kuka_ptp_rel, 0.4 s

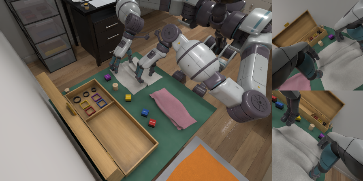R joints 129 66 -85 128 61 -76 61, 695 -242 21, -2 -3 -100, 100 5 -2, 102, tips 21 -5 153, 30 120 154, 6 115 154. L joints 119 27 -70 121 51 -102 74, 683 -58 61, 1 2 -100, -99 13 -1, 46, tips 21 -25 153, 30 -91 155, 6 -91 154. Torso joints 209. Base. Camera 1132 334 675, -43 -45 -78, -74 68 2

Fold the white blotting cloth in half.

R: PTP_REL {A1 -0.17, A2 -0.43, A3 0.12, A4 -0.93, A5 0.01, A6 0.22, A7 -0.48}
R: GRIP(112.8)
R: SET_thumb({thumb_x -0.2, thumb_y 1.0, thumb_z 0.5})
R: SET_index({index_x 0.1, index_y -0.7, index_z 0.7})
R: SET_middle({middle_x 0.5, middle_y 6.0, middle_z -0.2})
L: GRIP(45.7)
